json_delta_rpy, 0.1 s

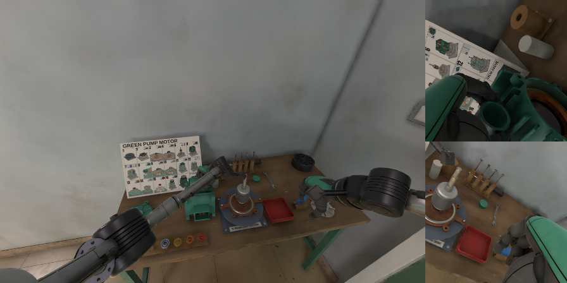R 400 -236 318, 0 -1 -100, 99 13 0, 27, tips 15 18 124, 15 76 125, 6 44 74, -10 40 66, -21 39 59. L 569 105 163, -17 38 -91, -97 -24 8, 27, tips 16 -31 124, 24 -71 125, 7 -76 125, -10 -43 56, -22 -42 51. Base. Camera 93 10 733, 83 9 -56, 11 -99 0

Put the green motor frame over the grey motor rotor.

{"left": {"position": {"x": -1.1, "y": -0.2, "z": 0.1}, "rotation": {"roll": 0.1, "pitch": -0.7, "yaw": 0.0}, "grip": 0.12}}
